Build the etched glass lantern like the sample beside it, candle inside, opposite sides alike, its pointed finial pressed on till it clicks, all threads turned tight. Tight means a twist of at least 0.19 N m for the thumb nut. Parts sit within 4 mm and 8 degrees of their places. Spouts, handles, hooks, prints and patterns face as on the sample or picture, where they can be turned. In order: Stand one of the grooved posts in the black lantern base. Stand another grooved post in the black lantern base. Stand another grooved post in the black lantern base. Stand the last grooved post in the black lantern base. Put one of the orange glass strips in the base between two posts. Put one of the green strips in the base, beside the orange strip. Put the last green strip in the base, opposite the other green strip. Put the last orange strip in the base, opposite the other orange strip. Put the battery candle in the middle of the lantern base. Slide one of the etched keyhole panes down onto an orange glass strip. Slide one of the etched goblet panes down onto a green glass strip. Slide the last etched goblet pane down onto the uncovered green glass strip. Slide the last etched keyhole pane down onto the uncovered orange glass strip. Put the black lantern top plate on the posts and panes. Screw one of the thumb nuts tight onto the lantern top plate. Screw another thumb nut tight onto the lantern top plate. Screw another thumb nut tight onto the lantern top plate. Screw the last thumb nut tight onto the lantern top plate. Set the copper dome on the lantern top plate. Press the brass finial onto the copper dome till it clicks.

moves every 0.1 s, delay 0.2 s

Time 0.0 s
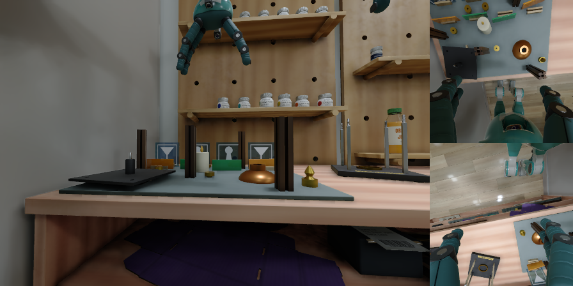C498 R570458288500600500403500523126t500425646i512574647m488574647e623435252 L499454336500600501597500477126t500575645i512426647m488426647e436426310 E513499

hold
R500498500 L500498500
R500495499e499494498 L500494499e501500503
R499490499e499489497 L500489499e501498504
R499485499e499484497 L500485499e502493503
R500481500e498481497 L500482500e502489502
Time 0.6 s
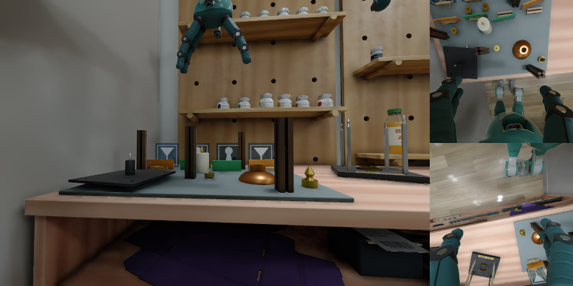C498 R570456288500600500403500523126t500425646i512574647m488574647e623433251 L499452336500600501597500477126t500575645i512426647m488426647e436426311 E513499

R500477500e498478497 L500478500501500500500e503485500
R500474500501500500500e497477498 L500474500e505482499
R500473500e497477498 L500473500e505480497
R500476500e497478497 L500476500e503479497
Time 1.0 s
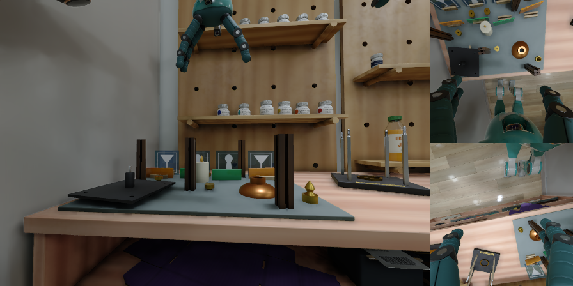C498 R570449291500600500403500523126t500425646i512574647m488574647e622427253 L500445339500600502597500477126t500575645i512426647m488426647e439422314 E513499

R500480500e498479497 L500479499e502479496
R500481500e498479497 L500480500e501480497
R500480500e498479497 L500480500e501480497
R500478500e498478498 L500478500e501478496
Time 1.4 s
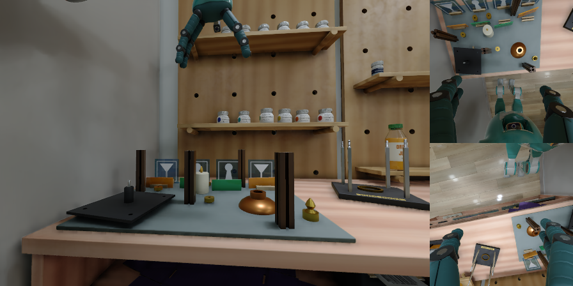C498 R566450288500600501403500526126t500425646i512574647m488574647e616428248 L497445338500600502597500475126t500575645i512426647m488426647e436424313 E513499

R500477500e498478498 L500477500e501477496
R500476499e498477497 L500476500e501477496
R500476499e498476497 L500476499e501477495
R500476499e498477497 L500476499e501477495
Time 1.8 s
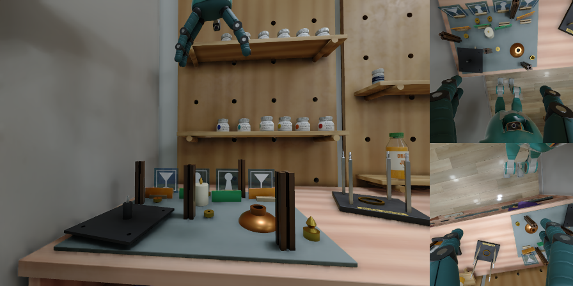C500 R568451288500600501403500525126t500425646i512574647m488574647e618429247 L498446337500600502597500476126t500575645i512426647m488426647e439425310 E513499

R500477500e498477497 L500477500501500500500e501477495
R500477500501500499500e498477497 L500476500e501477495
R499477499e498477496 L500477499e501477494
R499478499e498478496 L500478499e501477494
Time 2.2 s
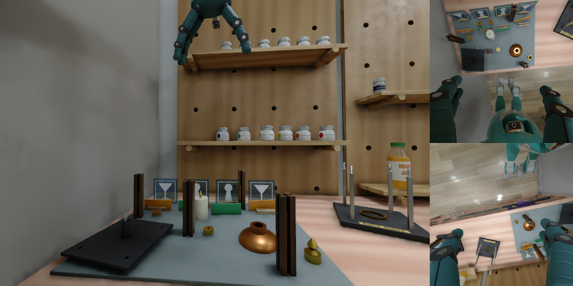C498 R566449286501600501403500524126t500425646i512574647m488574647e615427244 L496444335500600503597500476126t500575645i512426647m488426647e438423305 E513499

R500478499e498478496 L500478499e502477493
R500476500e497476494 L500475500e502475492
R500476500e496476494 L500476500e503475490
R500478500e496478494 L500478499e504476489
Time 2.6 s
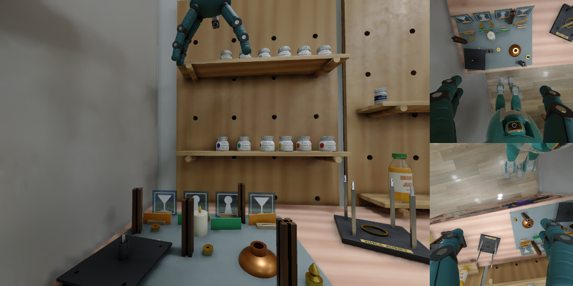C499 R567452284501600502403501524126t500425646i512574647m488574647e616430242 L497447333500600503597500477126t500575645i512426647m488426647e440426301 E513499

R500480500e496478493 L500480500e504477488
R500483501e494480491 L501484502e507480486
R500489502499500501500e494482490 L501490503e508485487
R501494503e495488493 L500496503499500500500e508492490
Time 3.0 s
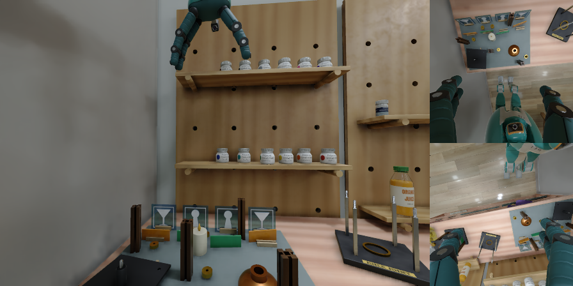C499 R566455283501600502403501525126t500425646i512574647m488574647e611433237 L496450332500600502597500476126t500575645i512426647m488426647e441428295 E513499

R501500504499500500500 L500501504
R501503503499500500500 L501504503499500500500
R500502502
hold
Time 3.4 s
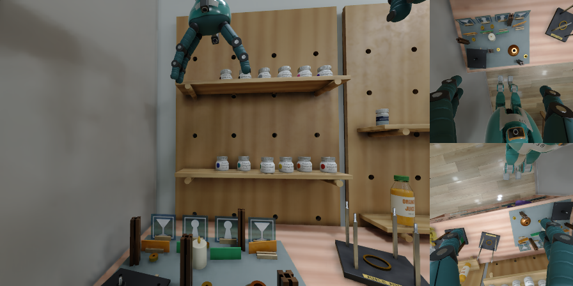C499 R568464284500600499403501524126t500425646i512574647m488574647e612440236 L498460332500600500597500477126t500575645i512426647m488426647e446436291 E513499

hold
hold
E497510
E489535
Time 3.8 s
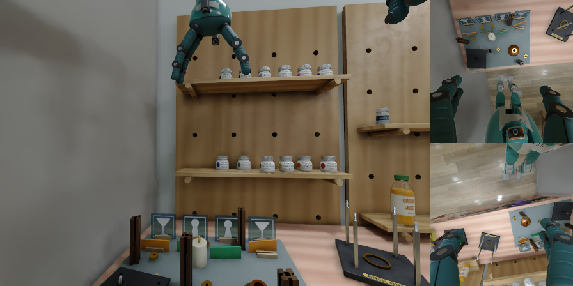C499 R568463284500600500403500524126t500425646i512574647m488574647e612439236 L498459332500600501597500477126t500575645i512426647m488426647e445435291 E513499

L500499500 E478568
E468599
E462617
E462618
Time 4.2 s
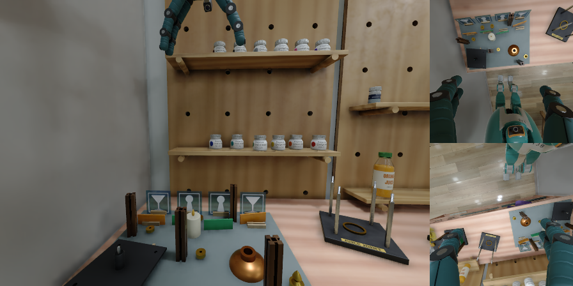C505 R563463283500600500402500521126t500425646i512574647m488574647e608439236 L492459330500600501598500479126t500575645i512426647m488426647e440435287 E509512

E467599
E478566
hold
hold
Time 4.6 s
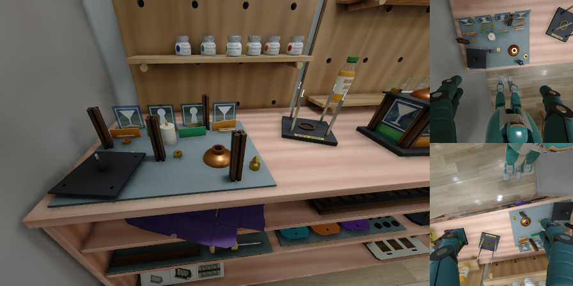C533 R557451295500600500400500505126t500425646i512574647m488574647e609427256 L479447329500600501600500496126t500575645i512426647m488426647e435424278 E501537

hold
hold
hold
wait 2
B501499499
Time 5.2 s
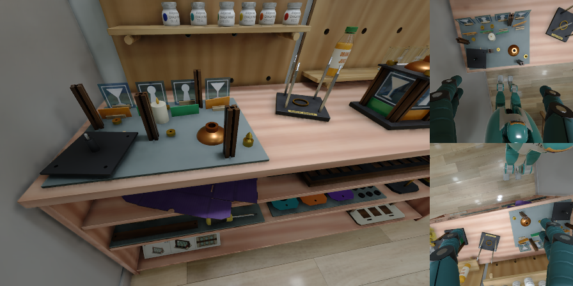C540 R551446299500600500400500500126t500425646i512574647m488574647e605422263 L472442330500600501600500500126t500575645i512426647m488426647e431418277 E500540

B502496498
B504493497
R502500500 B506489495
B508486494
B510483492
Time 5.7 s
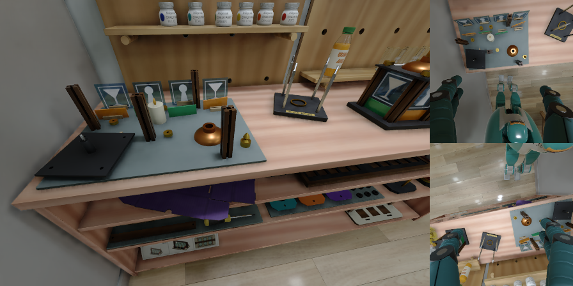C540 R553446300500600500400500501126t500425646i512574647m488574647e607422263 L474442330500600501600500500126t500575645i512426647m488426647e432418278 E500540

B512481491
B513478489
B514475488
B516472487
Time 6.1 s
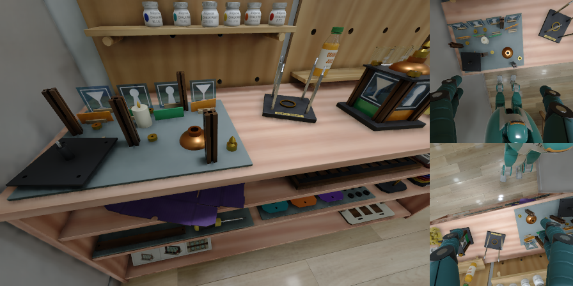C540 R554447299500600500400500502126t500425646i512574647m488574647e608423262 L476443332500600501600500498126t500575645i512426647m488426647e433419280 E500540

B517470486
B518468485
B519466484
B521464483
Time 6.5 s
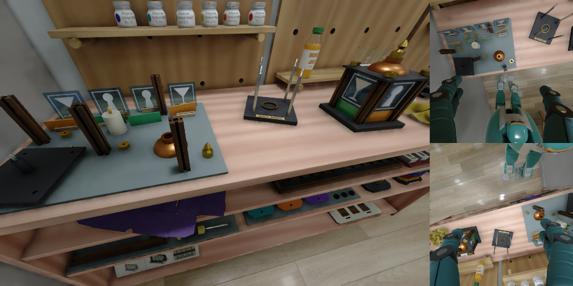C540 R557444299500600500400500502126t500425646i512574647m488574647e611420261 L478440330500600501600500499126t500575645i512426647m488426647e436416279 E500540

B522462482
B522461482
B522461482
B522461481
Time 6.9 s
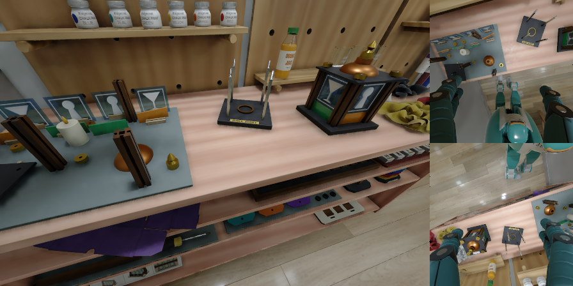C540 R557447299500600500400500503126t500425646i512574647m488574647e610423261 L478443332500600501600500497126t500575645i512426647m488426647e435419281 E500540

B522460481
B523460481
B523460481
B523460481
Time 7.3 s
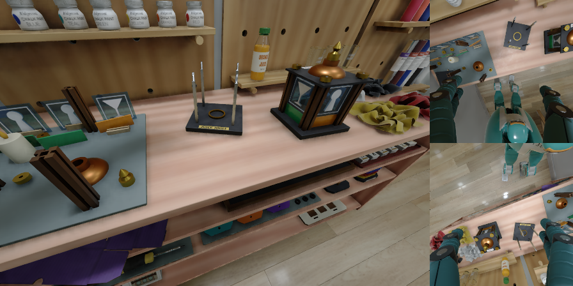C539 R559446302500600500400500502126t500425646i512574647m488574647e613422265 L480442334500600501600500499126t500575645i512426647m488426647e438418282 E500540

B522461482
B521462482
B520463483
B520465483
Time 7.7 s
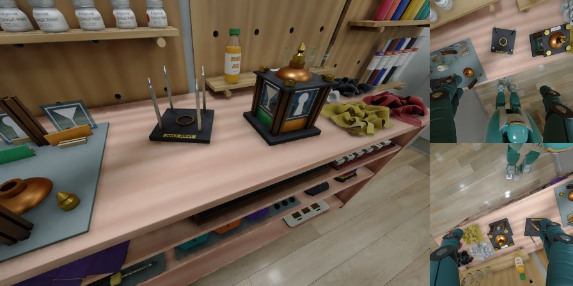C540 R558446300500600500400500502126t500425646i512574647m488574647e611422263 L479442333500600501600500498126t500575645i512426647m488426647e437418281 E500540

B519467484
B518469485
B517471486
B516473487
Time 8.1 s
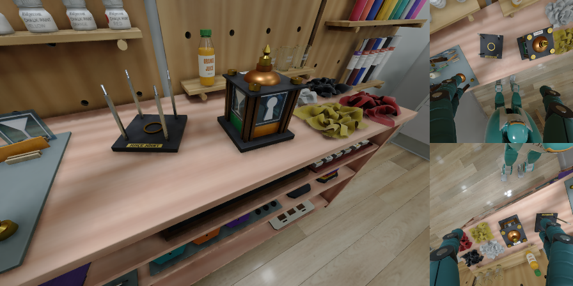C540 R553450302500600500400500502126t500425646i512574647m488574647e607426265 L474446333500600501600500499126t500575645i512426647m488426647e432422281 E500540

B514476489
B512479490
B511481491
B509484493
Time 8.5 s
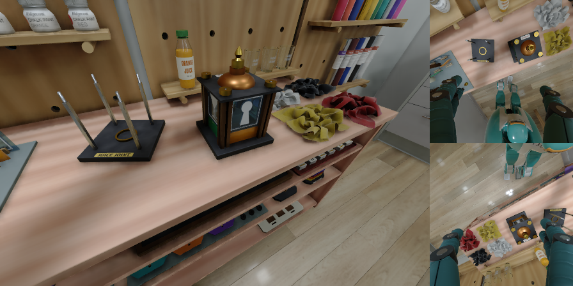C540 R556448301500600500400500500126t500425646i512574647m488574647e609424264 L476444332500600501600500500126t500575645i512426647m488426647e435420279 E500540

B507488494
B505491496
B504494497
hold
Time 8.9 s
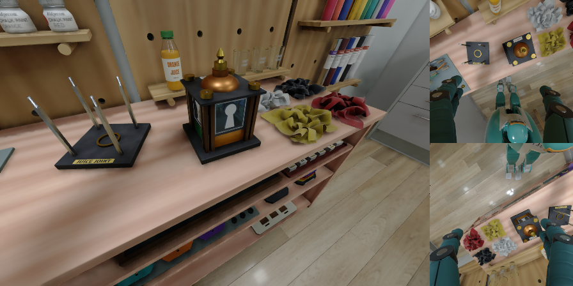C541 R553448299500600500400500501126t500425646i512574647m488574647e606424263 L473444330500600501600500500126t500575645i512426647m488426647e432421278 E500540

hold
hold
hold
hold
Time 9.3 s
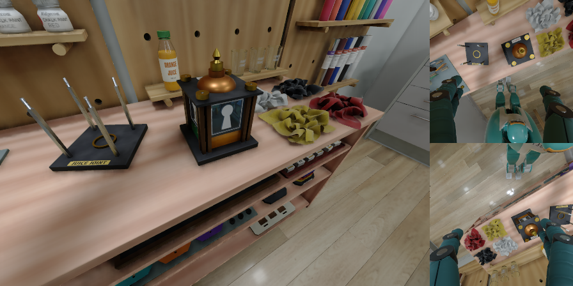C540 R548445302500600500400500500126t500425646i512574647m488574647e602421265 L468441333500600501600500500126t500575645i512426647m488426647e427417280 E500540

hold
E505499
E526495
E558490
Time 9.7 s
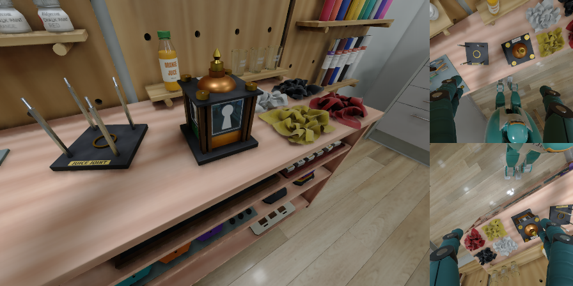C540 R548445302500600500400500500126t500425646i512574647m488574647e602421266 L469441333500600501600500500126t500575645i512426647m488426647e427417281 E500540

E592484
E617479
E626478
E617479
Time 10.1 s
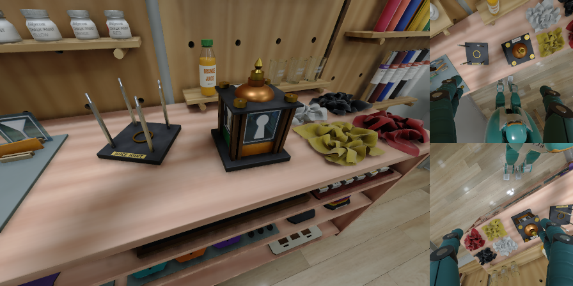C537 R561447288500600500402500520126t500425646i512574647m488574647e607423242 L490443334500600501598500480126t500575645i512426647m488426647e439419291 E519537

E591484
E555490
hold
hold
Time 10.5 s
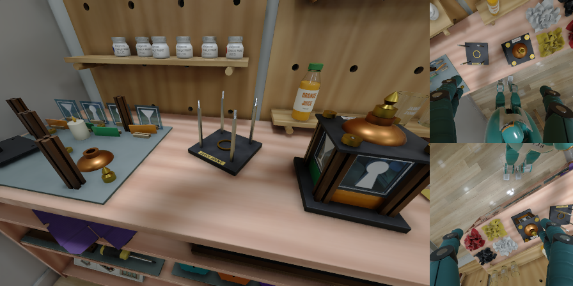C533 R581449249500600500424500564126t500425646i512574647m488574647e600425186 L540445323501600501577500436126t500575645i512426647m488426647e475421309 E543532

hold
hold
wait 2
R500504495e499498492 L500493500t500495500i500505500m500505500
R500509488e498496481 L497489500500499500500t500488500i500512500m500512500e498489493
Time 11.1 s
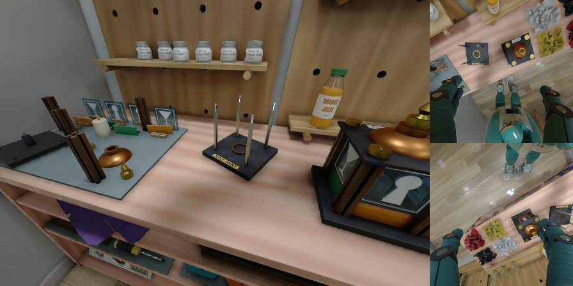C532 R586449241500600500430500571126t500425646i512574647m488574647e598425177 L551445319501600501571500429126t500575645i512426647m488426647e485421312 E545532

R500516478e498496469 L486497500500493500500t500488500i500512500m500512500e481489505
R500523470e500504462 L472512502500486501500t500490500i500511500m500511500
R500526466e501511459 L461522503500482501500t500493500i500511500m500511500
R500527465e498511458 L457527503500480500500t500495500i500511500m500511500
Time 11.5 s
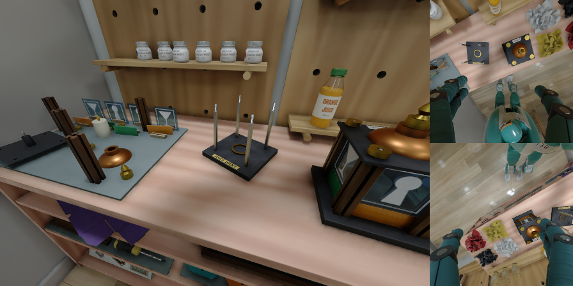C532 R586455235500600500430500571126t500425646i512574647m488574647e597425165 L547444319500600501576500434108t500563646i512438647m488438647e478418314 E545532

R501528464e496512459 L455531503500479500500t500495500i500511500m500511500
R501527464 L455531502499479501500t500494500i500511500m500511500
R500528464 L456531502499479501500t500492500i500511500m500511500
R500528465 L456530502500479501500t500491500i500511500m500511500
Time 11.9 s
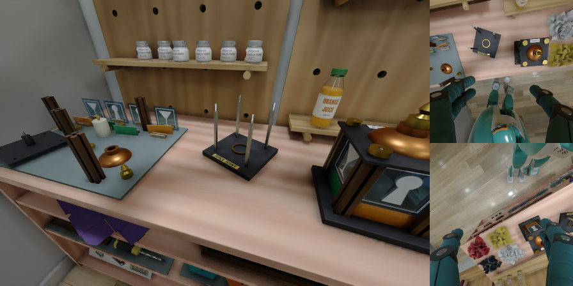C532 R586466219500600500430500571126t500425646i512574647m488574647e596430147 L529455321501600501591500459088t500556646i512451647m488451647e456422325 E545532

R501527466 L456531503500479501500t500491500i500512500m500512500
R501525468 L456531503499479501500t500491500i500512500m500512500
R500519475 L456531503499479501500t500491500i500510500m500510500
R500512484 L456530503499479501500t500492500i500506500m500506500
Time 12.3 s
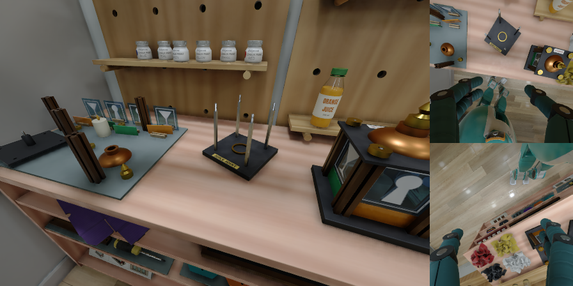C532 R586478205500600500430500571126t500425646i512574647m488574647e590436131 L510469322499600501599501490064t500546646i512465647m488465647e435427328 E545532

R500505493 L456530503500479501500t500489500i500504500m500504500
L456531503500479501500t500495499
L456531503499479501500t500492498i500508498m500508498
L456530503499479501500t500496500i500500499m500500499
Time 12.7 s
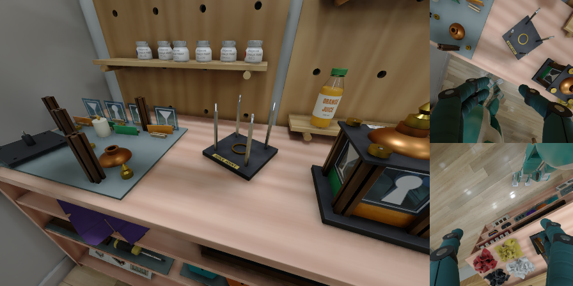C531 R586482199500600500430500571126t500425646i512574647m488574647e587437126 L491482323499600500598501521045t500535646i512473647m488473647e416433326 E545532

L456530503500479501500t500492499i500505499m500505499
L456531503500479501500t500484496i500510497m500510497
L456531503499479501500t500499501i500497501m500497501
L456530503499479501500t500504501
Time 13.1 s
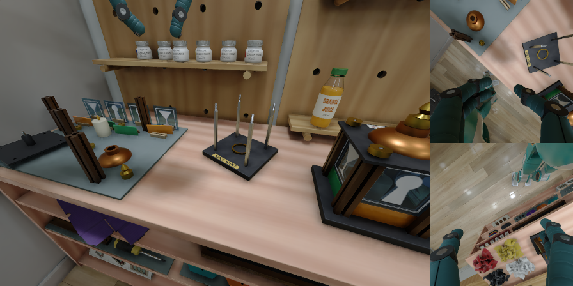C532 R586482199500600500430500571126t500425646i512574647m488574647e587437126 L472495324498600499586502551033t500527645i512477646m488477646e397439317 E545532

L456530503500479501500t500507502
L457531502500479501500e469509468
L457531503500479501500i500499500m500499500e472508468
L457530503500479500500e476505467
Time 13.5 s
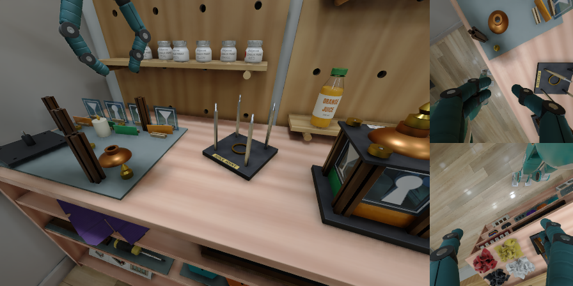C532 R586482199500600500430500571126t500425646i512574647m488574647e587437126 L453509326498600497566503575036t500527645i512474647m488474647e382442304 E545532

L455530503500479500500e479502467
L456531503500480501500e484501470
L460528503500481501500e489500476
R501501500 L466524502500483501500e492500481
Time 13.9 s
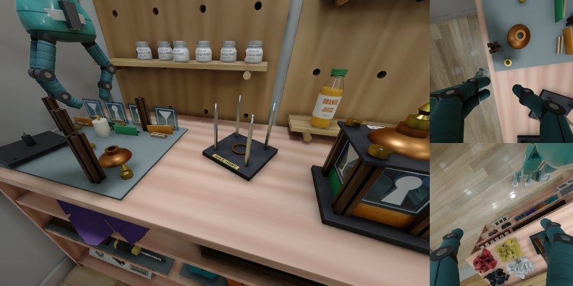C532 R585482199500600500430500571126t500425646i512574647m488574647e587437126 L434522327499600496540504592037t500527645i512473647m488473647e373444290 E545532

L477518502500489500500
L487514500500494500500
L496507500
R500500500
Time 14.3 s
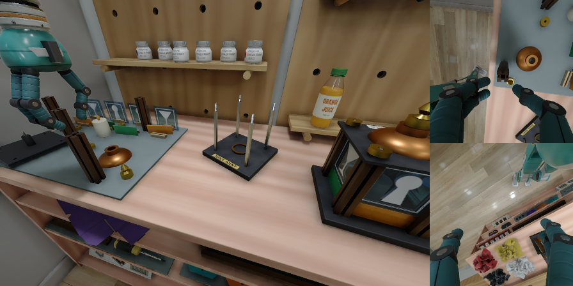C532 R586482199500600500430500571126t500425646i512574647m488574647e587437126 L422532328499600495520505598037t500527645i512473647m488473647e371444285 E545532

L500500500
hold
hold
L500505501
L500510502
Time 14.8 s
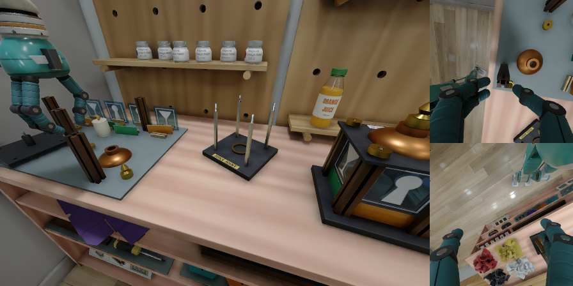C531 R586482199500600500430500571126t500425646i512574647m488574647e587437126 L421533328499600496519504598037t500527645i512473647m488473647e371444285 E545532

L500515502
L499517502
L500516501
L500512500
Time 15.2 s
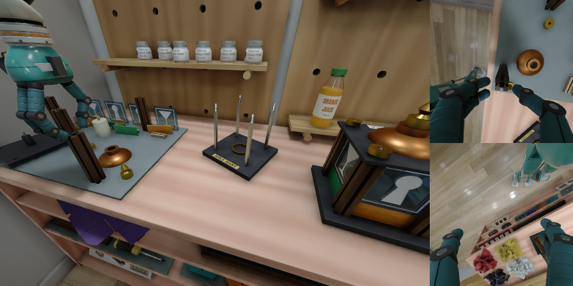C531 R586482199500600500430500571126t500425646i512574647m488574647e587437126 L421537328499600496519504598037t500527645i512473647m488473647e372443287 E545532

L500506500
hold
L500500500
Lt500496500i500504500m500504500
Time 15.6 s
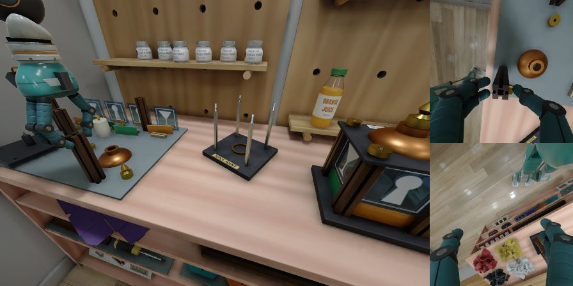C532 R586482199500600500430500571126t500425646i512574647m488574647e587437126 L421542328499600496519504598037t500527645i512473647m488473647e373443291 E545532

Lt500495500i500505500m500505500
Li500505500m500505500
Lt500495500i500505500m500505500
Lt500495500i500505500m500505500
Lt500495500i500505500m500505500
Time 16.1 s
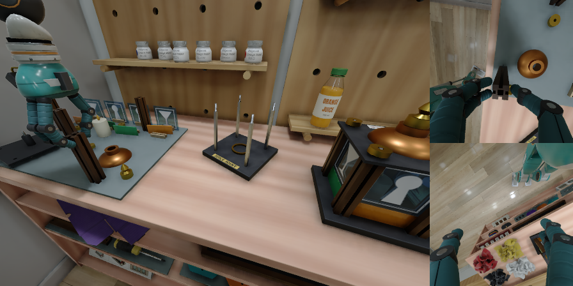C532 R586482199500600500430500571126t500425646i512574647m488574647e587437126 L421542328499600496519504598028t500523645i512478647m488478647e373443291 E545532

Lt500499500i500501500m500501500
Lt500495498i500504498m500504498
Lt500490496i500508497m500507497
Lt500487494i500510496m500510496
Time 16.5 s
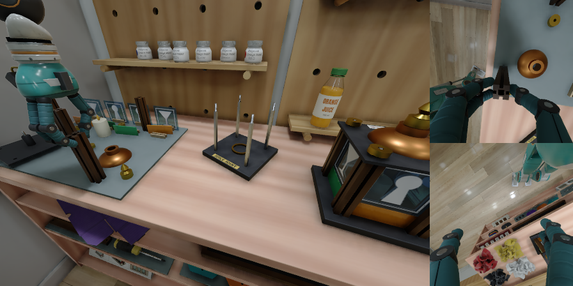C531 R586482199500600500430500571126t500425646i512574647m488574647e587437126 L421542328499600496519504598022t500520646i512481647m488481647e373443291 E545532

Lt500488495
Lt500488496i500510497
hold
hold
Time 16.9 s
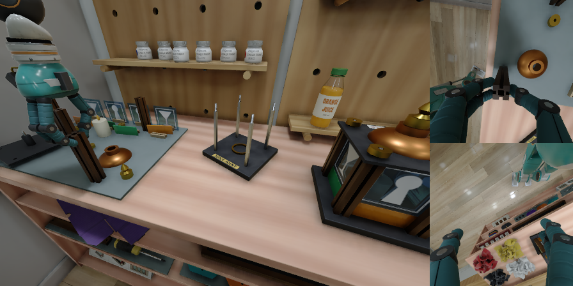C532 R586482199500600500430500571126t500425646i512574647m488574647e587437126 L421542328499600496519504598020t500519645i512482646m488482646e373443291 E545532

L500494500
L502486501e496502493
L508477504500498501500e497503496
L517471509500496501500
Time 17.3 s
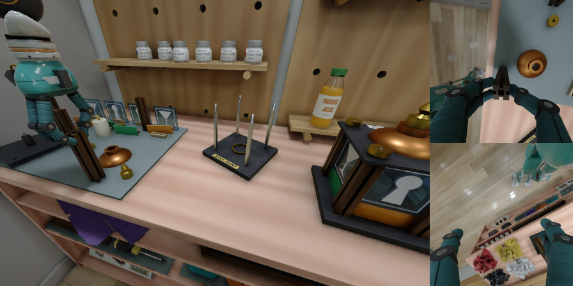C532 R586482199500600500430500571126t500425646i512574647m488574647e587437126 L421540329499600496519504598020t500519645i512482646m488482646e373443290 E545532

L527470515500492500500
L536471520500489500500
L541472522500488500500
L542472522500488500500
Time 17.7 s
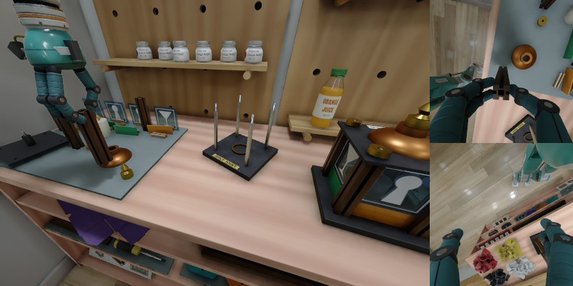C531 R586482199500600500430500571126t500425646i512574647m488574647e587437126 L432527334499600496508504600020t500519645i512482646m488482646e376443295 E545532

L542473522500487500500
L542475523500487500500
L543477523500487500500
L544478523500487500500
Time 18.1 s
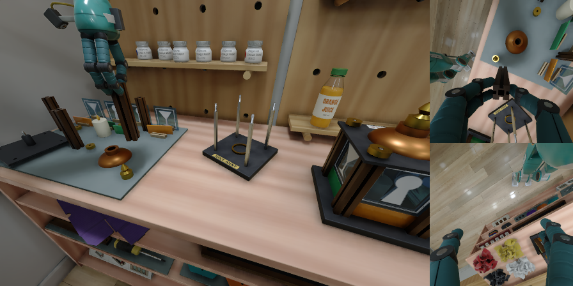C532 R586482199500600500430500571126t500425646i512574647m488574647e587437126 L450515344500600496489504599020t500519645i512482646m488482646e387442309 E545532

L544479524500487500500
L544480524500487500500e541494525
L545482524500487500500
L546483524501487500500
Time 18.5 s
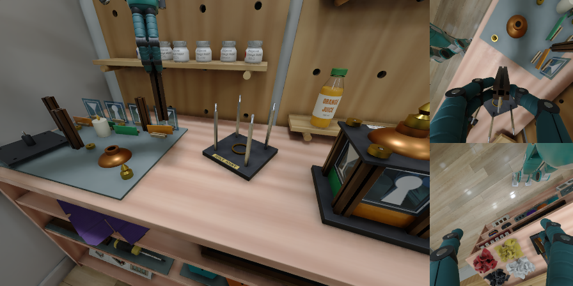C532 R586482199500600499430500571126t500425646i512574647m488574647e587437126 L469506354501600495470505595020t500519645i512482646m488482646e403440322 E545532

L546486524501486500500
L546487525501486500500
L547489525500486500500
L547491525500486500500e554498509
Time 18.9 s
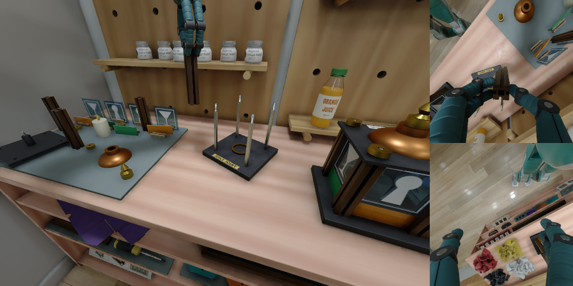C531 R586482199500600499430500571126t500425646i512574647m488574647e587437126 L489499365502600496451504587020t500519645i512482646m488482646e423439330 E545532

L547493526501486500500
L547493526501486500500
L541496523501487500500
L534498519501489499500
